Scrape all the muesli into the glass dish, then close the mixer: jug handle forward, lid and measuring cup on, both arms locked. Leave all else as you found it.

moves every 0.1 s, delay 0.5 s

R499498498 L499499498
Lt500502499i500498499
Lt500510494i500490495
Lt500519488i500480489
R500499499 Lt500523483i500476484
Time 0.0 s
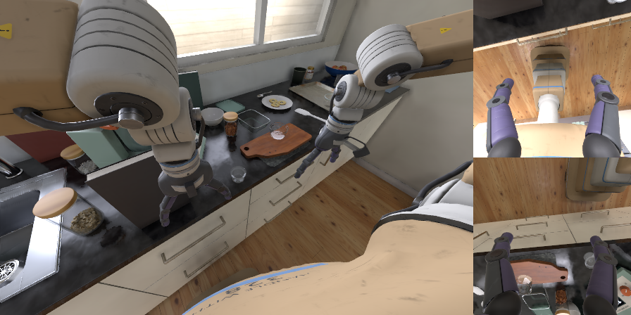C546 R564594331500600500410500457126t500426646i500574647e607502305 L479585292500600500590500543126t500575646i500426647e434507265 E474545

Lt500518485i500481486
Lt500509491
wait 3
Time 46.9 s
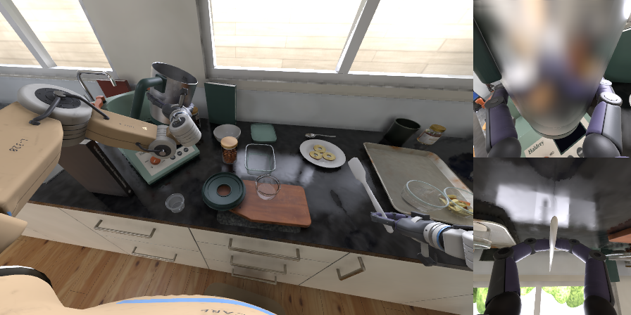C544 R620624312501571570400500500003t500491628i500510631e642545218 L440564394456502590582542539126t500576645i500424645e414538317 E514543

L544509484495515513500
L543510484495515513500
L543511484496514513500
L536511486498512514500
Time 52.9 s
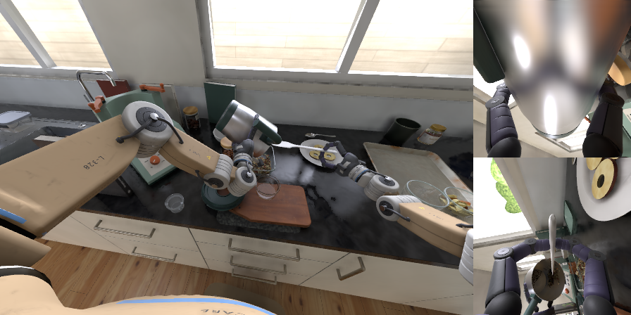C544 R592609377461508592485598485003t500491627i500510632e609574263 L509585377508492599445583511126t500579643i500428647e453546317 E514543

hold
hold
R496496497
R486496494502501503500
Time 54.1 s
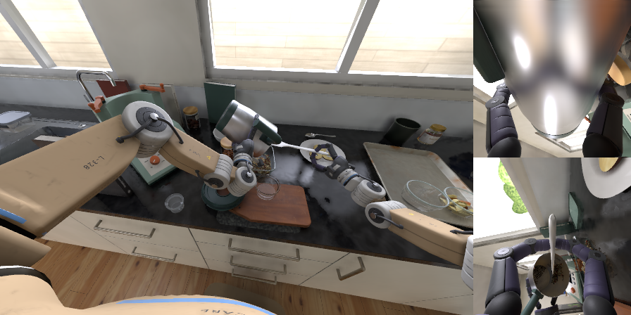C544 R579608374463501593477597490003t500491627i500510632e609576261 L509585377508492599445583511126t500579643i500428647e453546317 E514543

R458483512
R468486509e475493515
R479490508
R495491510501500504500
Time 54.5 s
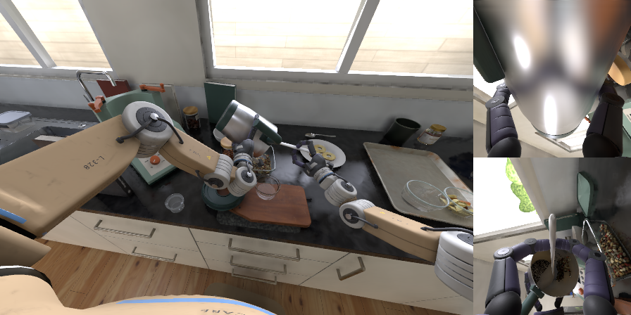C544 R559603376464495593473596495002t500491627i500510632e603579264 L509585377508492599445583511126t500579643i500428647e453546317 E514543

R508493512502500509500
R514494507503500515500
R513495498503500518500
R508496485503500518500
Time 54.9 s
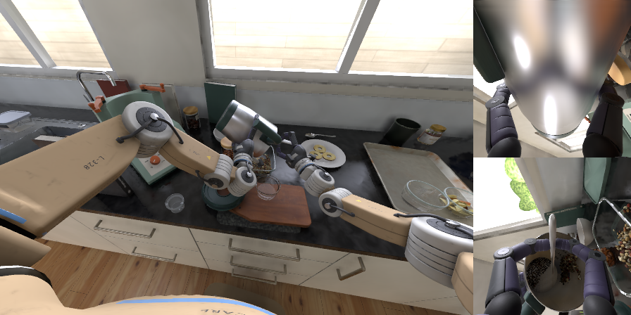C544 R544598381464494593472596495002t500491627i500510632e593577270 L509586377508492599445583511126t500579643i500428647e453546316 E514543

R504497476503500516500
R504502477
R505507484501501500500
R500504491499500490500
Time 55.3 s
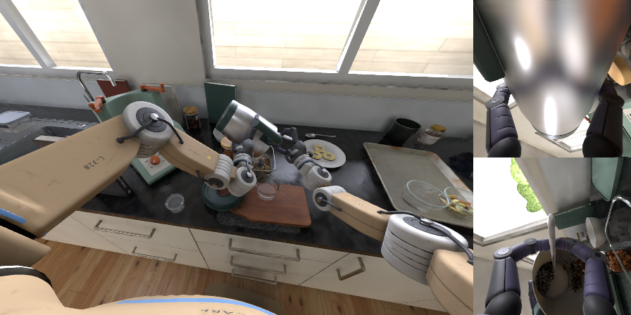C544 R546596386465487593461592498003t500491627i500510632e584579272 L509586377508492599445583511126t500579643i500428647e453546316 E514543

R493499493497500483500
R491496495497500482500
R490496496497500484500
R488494498498499490500
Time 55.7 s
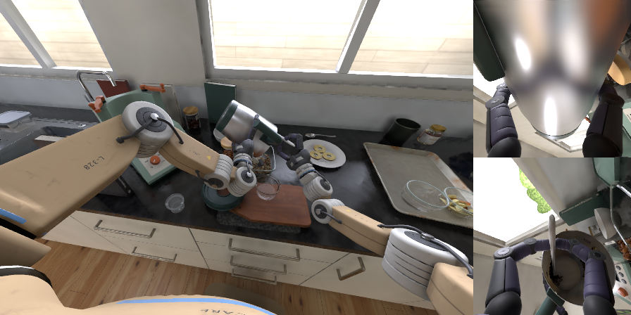C544 R549597379468478592443582500002t500491627i500510632e585585267 L509586377508492599445583511126t500579643i500428647e453546317 E514543

R487493499
R493493499501500503500
R502494498502500508500
R507495497502500512500
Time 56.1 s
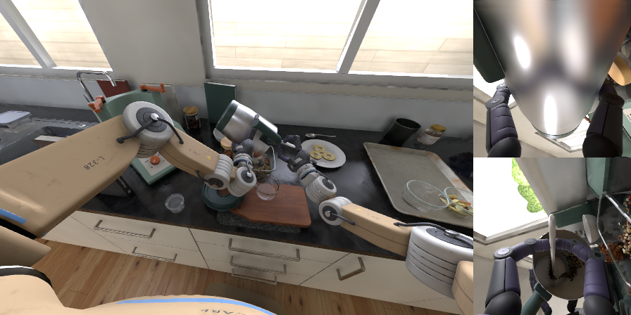C544 R547598377465489593463593497003t500491627i500510632e593581267 L509586377508492599445583511126t500579643i500428647e453546316 E514543

R509495496503500515500
R508495496504500517500
R507497496504500516500
R507504495502500510500
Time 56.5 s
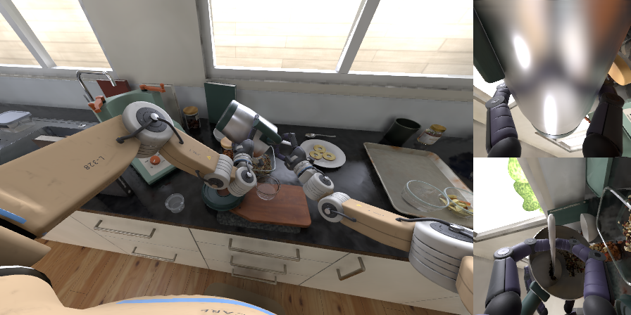C544 R544596377465490593466594497003t500491627i500510632e594578269 L509586377508492599445583511126t500579643i500428647e453546316 E514543

R507509492501500502500
R503505487499500494500
R497499482498501488500
R492495481498500486500
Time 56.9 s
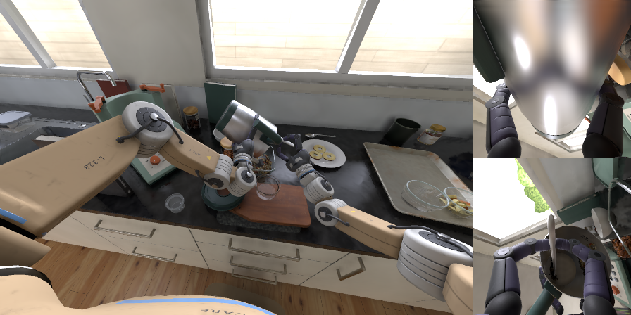C544 R547595377467480592449586500003t500491627i500510632e591583267 L509586377508492599445583511126t500579643i500428647e453546317 E514543

R490494483498500488500
R488492487498500493500
R487492492e502493504
R493493496501499503500
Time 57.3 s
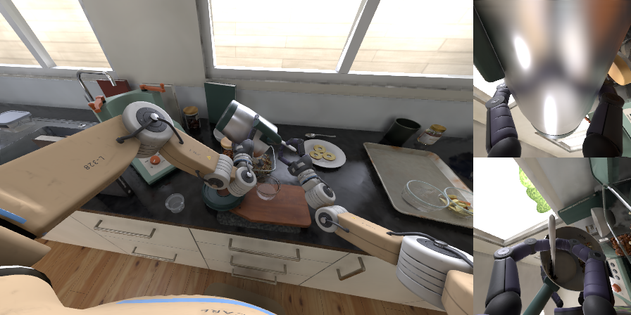C544 R549598373468479592447585500002t500491627i500510632e590586264 L509586377508492599445583511126t500579643i500428647e453546316 E514543

R501495500502499507500
R506496506503499511500
R508497510503500514500t500513489i500478487
R510502512503500512500
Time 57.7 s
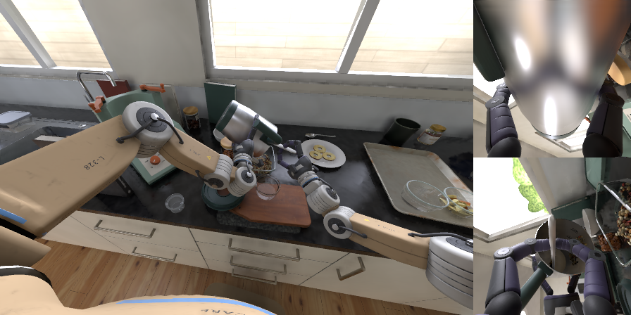C544 R545596368466487593459591498002t500491627i500510632e600582263 L509586377508492599445583511126t500579643i500428647e453546317 E514543

R512507512502500507500
R517511510500500499500
R521514507498500491500
R523511505497501488500
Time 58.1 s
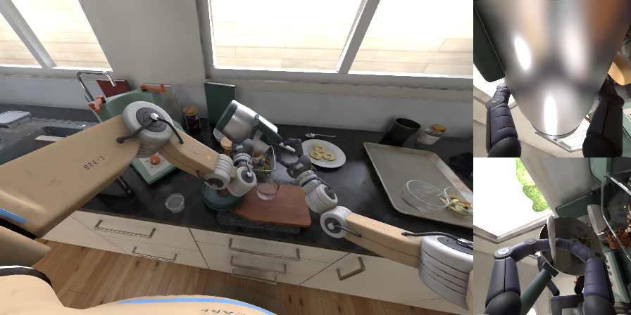C544 R545595370467481592449586500003t500491627i500510632e598583264 L509586377508492599445583511126t500579643i500428647e453546317 E514543

R520509505497501488500
R516507504498500490500
R510503502499500493500
hold
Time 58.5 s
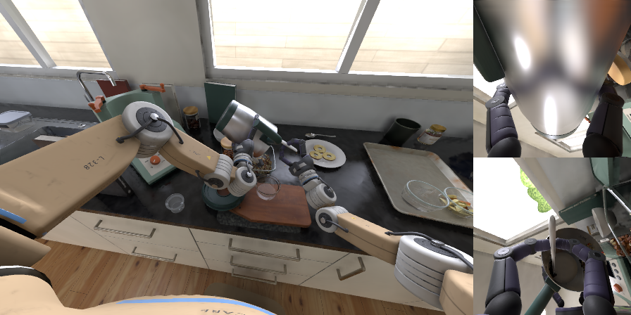C544 R551598375468477592444583501002t500491627i500510632e590586265 L509586377508492599445583511126t500579643i500428647e453546316 E514543

R501498498499500499500
hold
hold
hold
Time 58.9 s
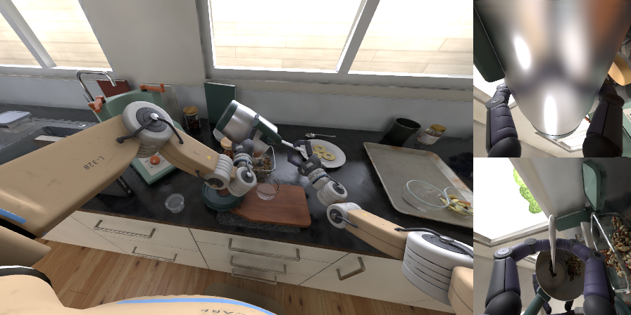C544 R560604378465486593459591498002t500491627i500510632e592584265 L509586377508492599445583511126t500579643i500428647e453546317 E514543

hold
hold
R500497498
hold
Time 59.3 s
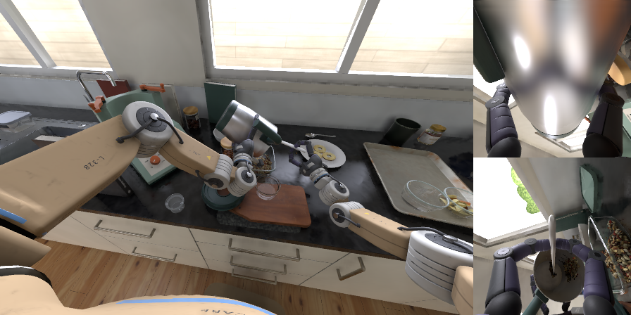C544 R560605378465488593461592497002t500491627i500510632e593583266 L509586377508492599445583511126t500579643i500428647e453546317 E514543

hold
hold
hold
hold
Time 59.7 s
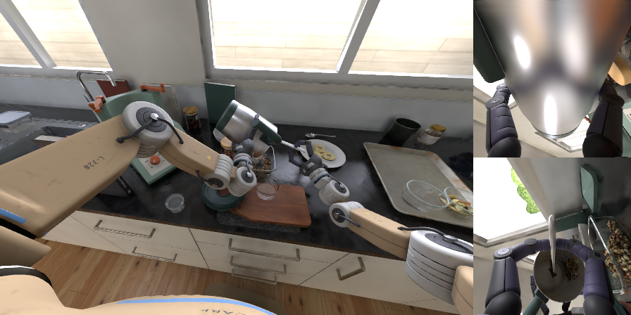C544 R560605378465488593461592497002t500491627i500510632e593583266 L509586377508492599445583511126t500579643i500428647e453546317 E514543

hold
hold
hold
hold
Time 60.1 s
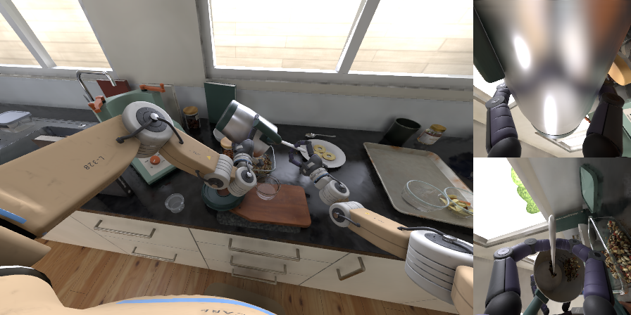C544 R561605378465488593461592497002t500491627i500510632e593583266 L509586377508492599445583511126t500579643i500428647e453546317 E514543

hold
hold
hold
R489489498502501496500
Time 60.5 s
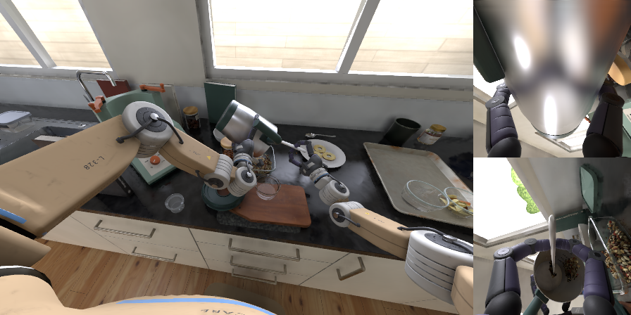C544 R561605378465488593461592497002t500491627i500510632e593583266 L509586377508492599445583511126t500579643i500428647e453546317 E514543

R478480498505501492500
R468472499507501488500
R465473500507501487500
R467487503506501491500
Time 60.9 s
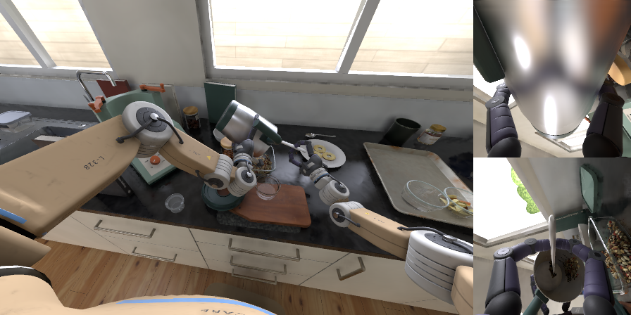C544 R561605378465488593461592497002t500491627i500510632e593583266 L509586377508492599445583511126t500579643i500428647e453546317 E514543

R477504504503501496500
R494509502500500495500
R511504498498500491500
R524499495498500487500
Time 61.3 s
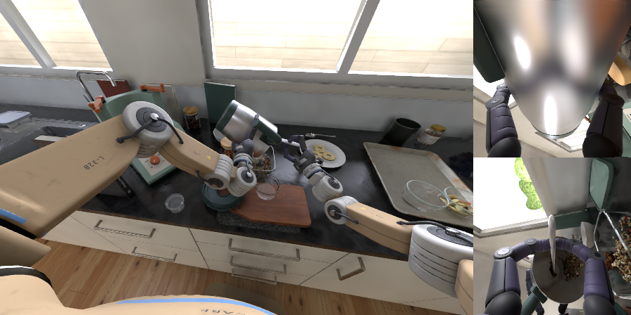C544 R553599379464486592471596503002t500491627i500510632e594580268 L509586377508492599445583511126t500579643i500428647e453546317 E514543

R530496493497500486500
R532495492497500485500i500478485
R531496492497500485500
R531499493497499487500e522480497
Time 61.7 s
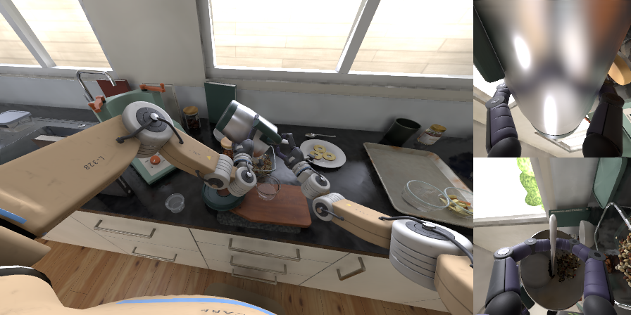C544 R545598381464487592483598507002t500491627i500510632e587580270 L509586377508492599445583511126t500579643i500428647e453546316 E514543

R530503493498499489500e516485496
R529508493499500493500
R526509493498501495500
R515501494495502494500
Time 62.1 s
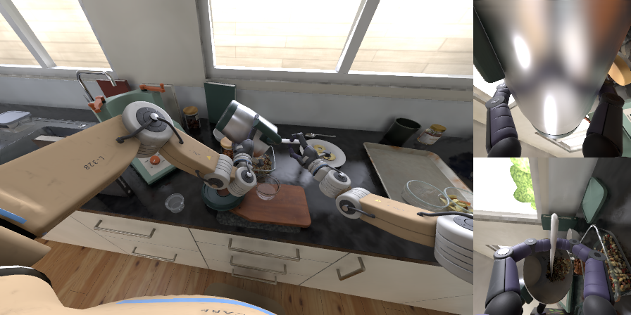C544 R557598378463498593504600504002t500491627i500510632e601572269 L509586377508492599445583511126t500579643i500428647e453546317 E514543

R503489495492504491500
R491478496487506488500
R484471497483508485500
R480467497482509483500
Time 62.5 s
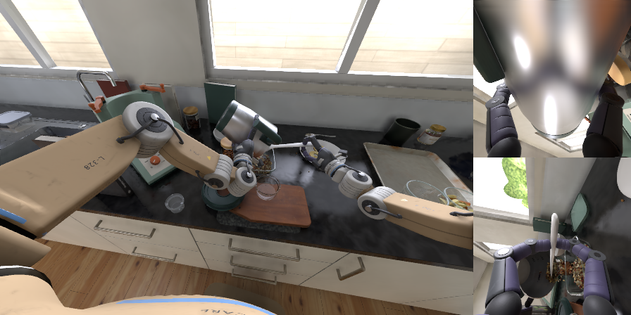C544 R568601377463505593517599501002t500492626i500510632e610566266 L509586377508492599445583511126t500579643i500428647e453546317 E514543

R480466497481509482500
R481467497481509482500t500512491
R482467497481509482500
R484472497483508485500
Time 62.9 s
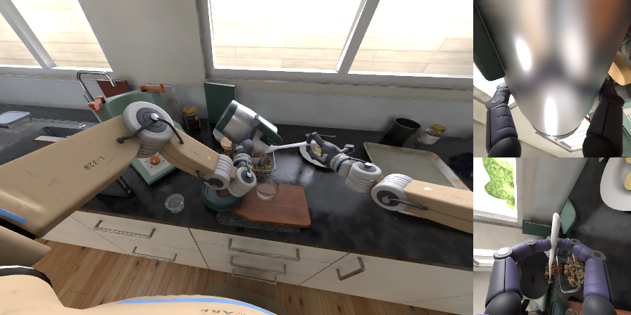C544 R571598375469520593528595489002t500492626i500511632e615556265 L509586377508492599445583511126t500579643i500428647e453546317 E514543

R486476497486507487500
R490482497490506491500
R493487498493505494500
R496493498
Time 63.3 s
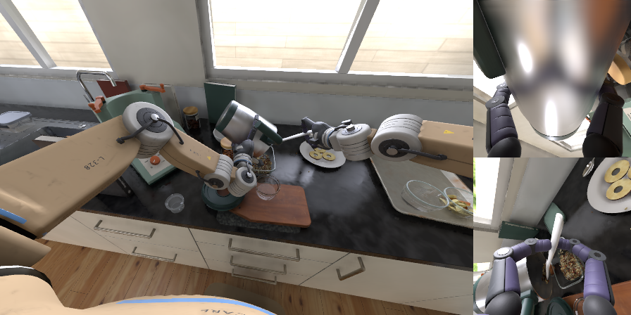C544 R564585374492551586548578459003t500492626i500511632e609534272 L509586377508492599444582511126t500579643i500429647e453546316 E514543

R499498497
R504503497501500504500
R508509497504499508500
R511515496508497513500
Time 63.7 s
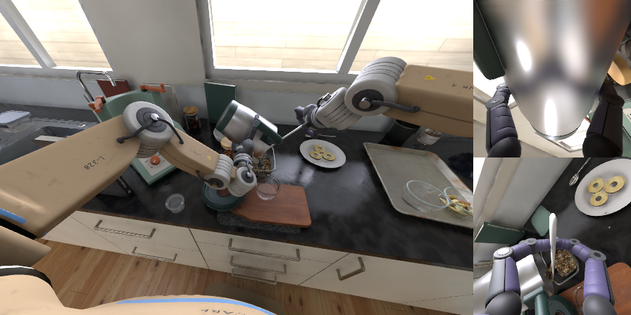C544 R561577373508565576555561443002t500491627i500510632e592522278 L509586377508492599445583511126t500579643i500428647e453546316 E514543

R514520495510496516500e546525485
R518524494511496520500
R520528494513495523500
R521529494514495524500
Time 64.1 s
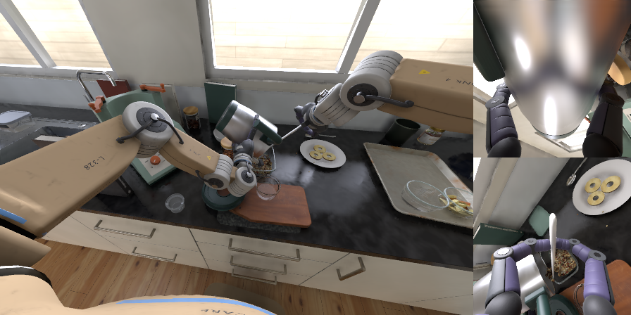C544 R561577373508565575553561441002t500491627i500510632e589521279 L509586377508492599445583511126t500579643i500428647e453546316 E514543

R521528495514495524500
R520528495515495524500
R517526495515495523500
R502516497512497519500
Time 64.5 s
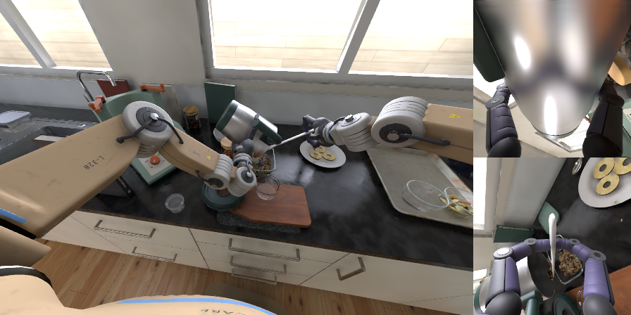C544 R567586372489554584538580453002t500491627i500510632e607531273 L509586377508492599445583511126t500579643i500428647e453546316 E514543

R482504499509498517500
R463493503505499514500
R455486504502500511500
R451484505501500510500
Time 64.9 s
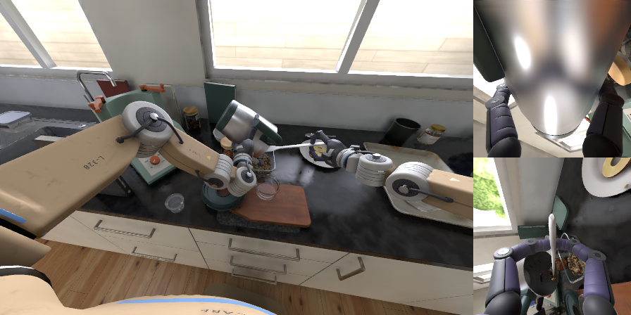C544 R574599371469530590510595472002t500491627i500510632e620551263 L509586377508492599445583511126t500579643i500428647e452546317 E514543

R452485504501500509500
R455490503500500508500e473507516
R463499500500500506500e474508514
R475507498e480510507
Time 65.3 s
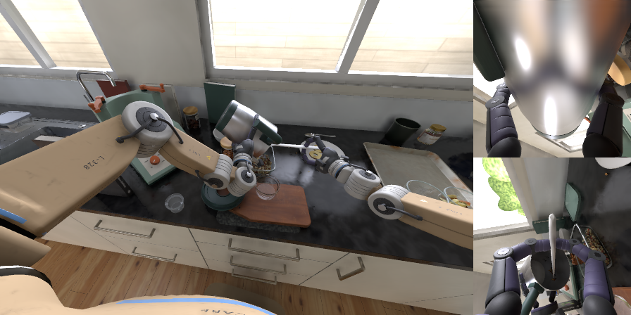C544 R565600372462513592489598481002t500491627i500510632e616564262 L509586377508492599445583511126t500579643i500428647e452546317 E514543

R490511495500500498500
R509505493499500492500
R523499491497500487500
R531495490497500485500
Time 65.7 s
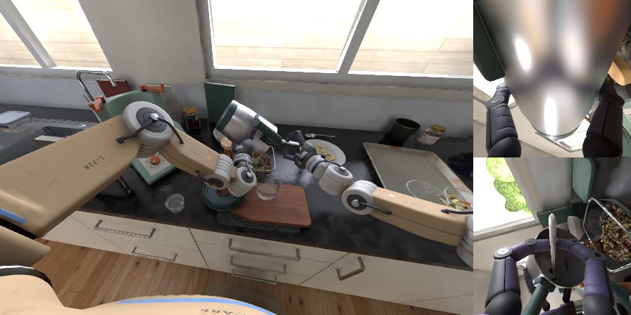C544 R547595374461508592477595481002t500491627i500510632e607568267 L509586377508492599445583511126t500579643i500428647e453546317 E514543

R531496490497500485500
R532497491497499485500
R530500492497499487500
R530505493498500489500t500512491i500477484
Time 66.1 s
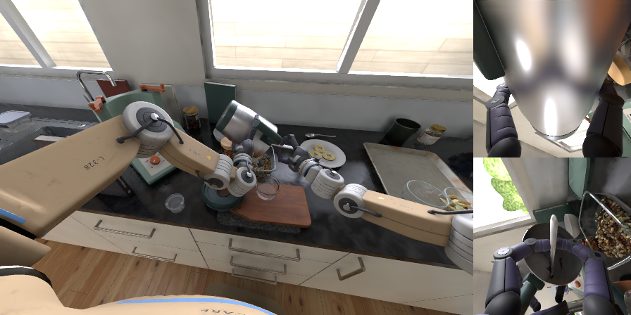C544 R545599373462512592483597480002t500491627i500510632e604569269 L509586377508492599445583511126t500579643i500428647e453546316 E514543

R529508493498500492500
R529510495499500497500
R529511499501499502500
R531511508504499509500
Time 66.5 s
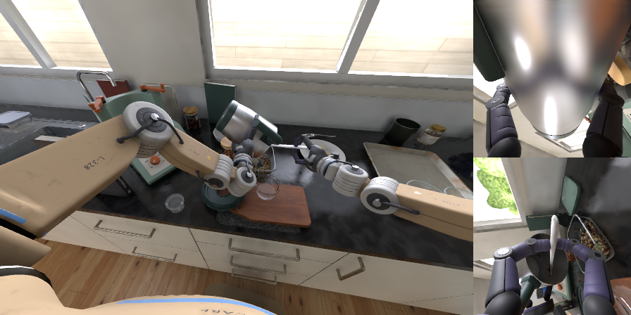C544 R559599370465523591503597476002t500491627i500510632e615560265 L509586377508492599445583511126t500579643i500428647e453546317 E514543

R534510516506500515500
R533508518507500517500
R531507516507500516500
R523505511505500512500
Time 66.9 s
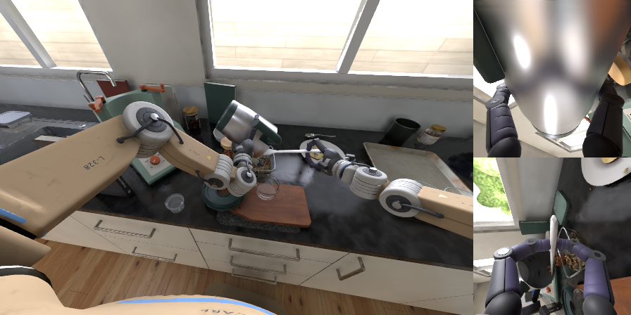C544 R571603368467528590511596474002t500491627i500510632e620558260 L509586377508492599445583511126t500579643i500428647e453546317 E514543

R515503506503501508500
R507500502502501505500
hold
hold
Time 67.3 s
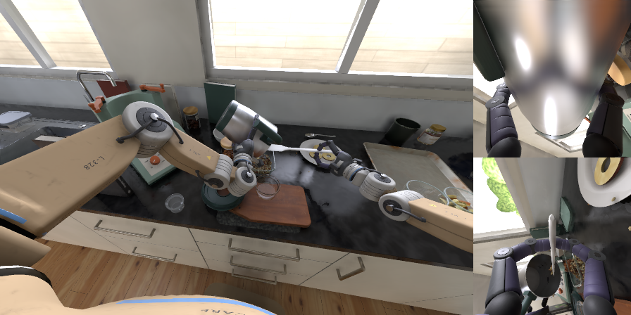C544 R584607374463515592494598481002t500491627i500510632e616568260 L509586377508492599445583511126t500579643i500428647e453546317 E514543

hold
hold
hold
R497496497
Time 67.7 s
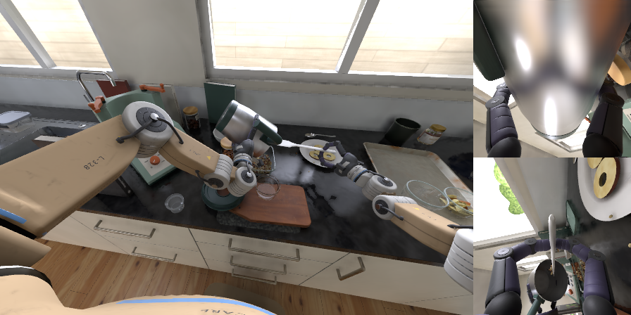C544 R592609378461505592481597486002t500491627i500510632e606576263 L509586377508492599445583511126t500579643i500428647e453546317 E514543

hold
hold
hold
R494491497501500496500
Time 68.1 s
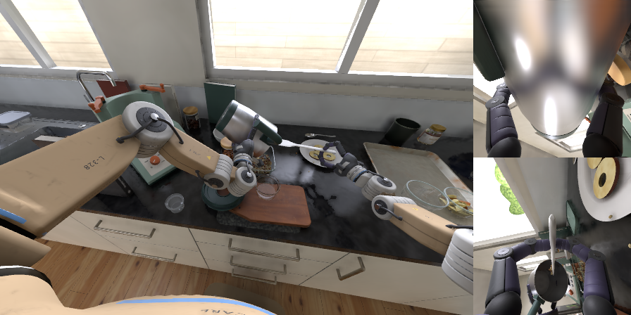C544 R592609378461505592481597486002t500491627i500510632e605577263 L509586377508492599445583511126t500579643i500428647e453546317 E514543

R489485496501500491500
R485479495501500486500
R482476494501500483500
R478472494502500479500e516464504
R475470494502500476500
